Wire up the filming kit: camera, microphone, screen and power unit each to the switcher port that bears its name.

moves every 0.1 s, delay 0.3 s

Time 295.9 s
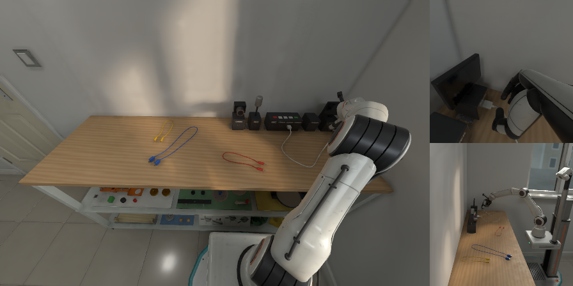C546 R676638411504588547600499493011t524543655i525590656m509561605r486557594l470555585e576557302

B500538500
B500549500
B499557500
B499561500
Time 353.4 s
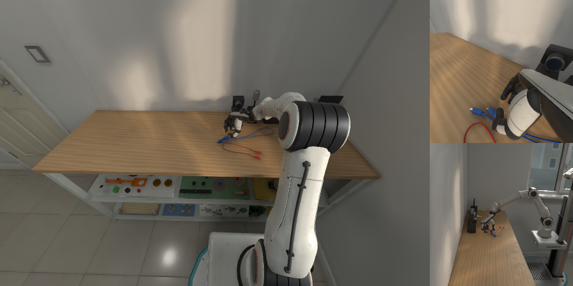C546 R518650415457588480468506595010t524544655i525589657m509562605r486557594l470556584e546549305

R503500465503502501500t500498500i500499500m500500501r500500501l501500500
R502505480t501503500i501496499m500500499r500500499l501500499
R500509497t499497503i499504503m500501503r500500502l500500502
R498507507500500500500l500500501
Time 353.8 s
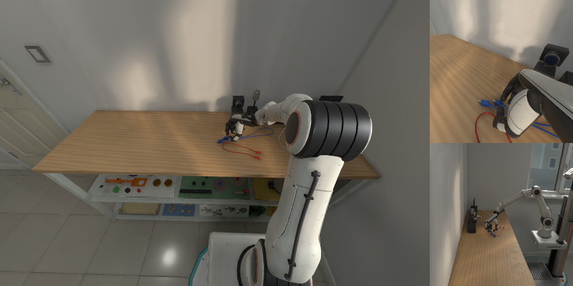C546 R519649405456588484471502596002t525549653i526584655m509561604r486557592l470555584e546543295

R497501510501500501500
R498498511502500501500
R498498511502500501500
R498498510503500501500
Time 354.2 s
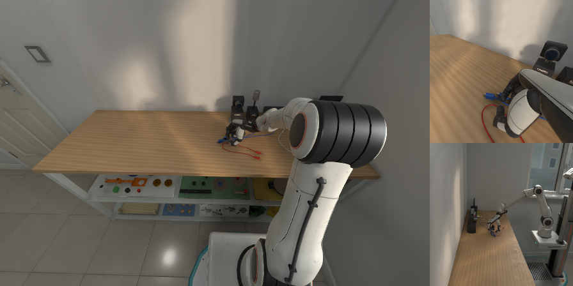C546 R519652401455588487472500596002t524549655i526583656m509562605r486557594l470555584e545542293

R498499510504500501500
R498501509505500501500
R498502509505501501500
R498504508505501501500
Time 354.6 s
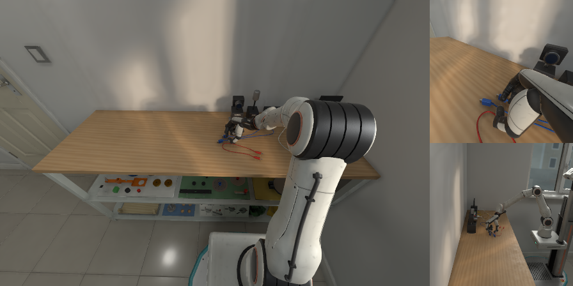C546 R518651406454588489472497596004t524548655i525585657m509562606r486557594l470555585e546544296

R498505508505500502500
R498504508i499503501
R498503508502501501500
R498503508i499505503
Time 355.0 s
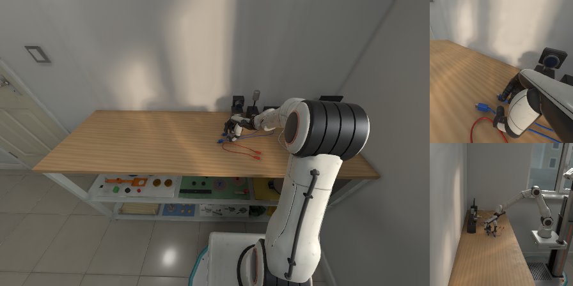C546 R517652411452588496472490595003t524548655i526583656m509562606r486557594l470555585e546545299

R498503507i499505503
R498503507
R498503506i498506504
R498503504
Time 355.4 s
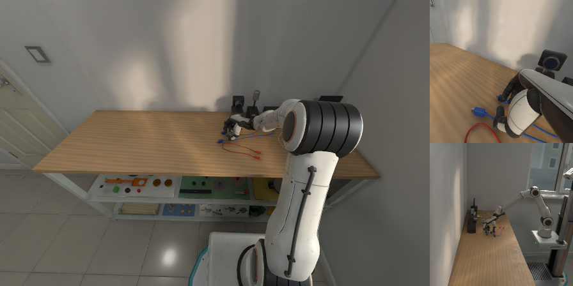C546 R516652415451587499472485595003t524548655i526583655m509562606r486557594l470555585e546546301

Ri498506504
Ri498506504
Ri498506504
hold
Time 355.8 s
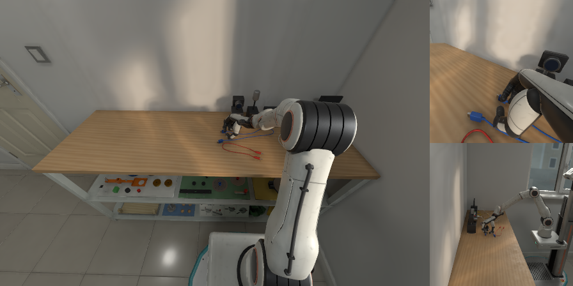C546 R515652418451587500473485595003t524548655i526584655m509562606r486557594l470555585e546547303

Ri498506504
R499504500t500498500i498509504
R499505501i497510503
R498506501498499499500i498510503
R498508501497499499500
